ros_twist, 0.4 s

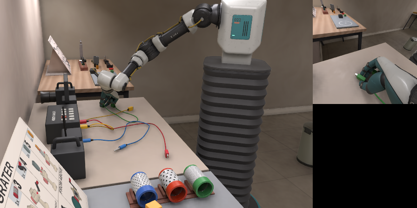R 126 -666 19, -11 -46 -88, -95 32 -5, 14, tips 15 32 125, 24 61 126, 6 62 125, -10 40 66, -22 39 59. Base. Camera 1465 -107 503, -93 -19 -32, -21 98 4

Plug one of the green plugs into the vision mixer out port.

twist: {linear: {x: -0.007, y: 0.000, z: 0.001}, angular: {x: 0.00, y: 0.00, z: 0.00}}
gripper: {position: 0.010}
thumb: {thumb_x: 0.000, thumb_y: -0.005, thumb_z: 0.001}
index: {index_x: -0.002, index_y: 0.003, index_z: 0.001}
middle: {middle_x: 0.000, middle_y: -0.014, middle_z: 0.000}
ring: {ring_x: 0.000, ring_y: 0.000, ring_z: 0.000}
little: {little_x: 0.000, little_y: 0.000, little_z: 0.000}
cmd_vel: {linear: {x: 0.000, y: 0.000}, angular: {z: 0.000}}
